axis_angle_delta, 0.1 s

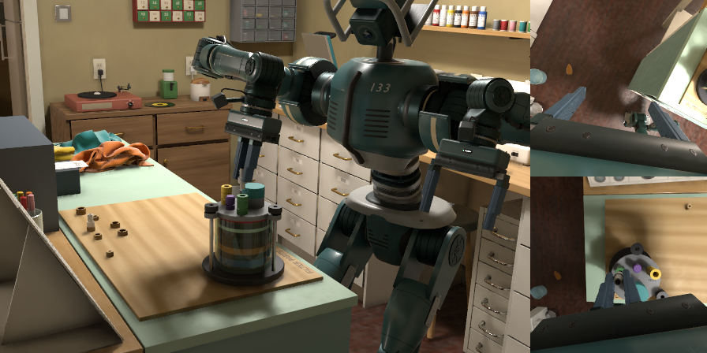R 500 20 231, 25 0 -97, -2 -100 0, 16. L 359 407 220, 34 0 -94, -1 -100 0, 110. Base. Camera 1332 928 575, -67 -69 -27, -72 70 2

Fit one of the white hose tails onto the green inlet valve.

right position: 0.0 0.0 -0.4; gripper: 0.7
left position: 0.0 0.0 0.0
